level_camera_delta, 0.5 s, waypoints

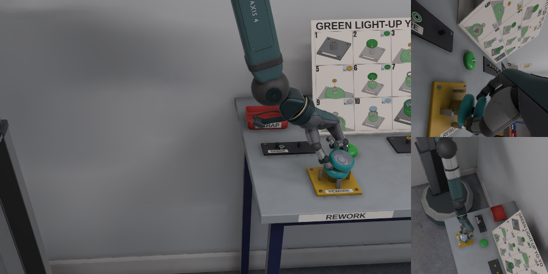R 277 566 796, 38 83 -42, 75 -1 66, 22, tips 16 22 124, 15 75 125, 6 44 69. Camera 627, -1 53 85, 100 2 0

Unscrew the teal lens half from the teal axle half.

R499501501473478473479t500515498i500487498m500500495
